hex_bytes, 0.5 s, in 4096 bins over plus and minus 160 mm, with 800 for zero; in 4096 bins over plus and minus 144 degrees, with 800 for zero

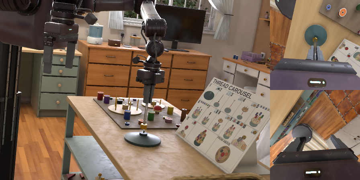R -189 202 1083, -1 100 0, -32 0 -95, 110. L 97 370 1501, 1 100 -1, 75 0 66, 9. Base. Camera 542, 3 22 98, 99 -13 0

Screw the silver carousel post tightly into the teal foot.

80080080080080080000081682F890800800800FFF800800800
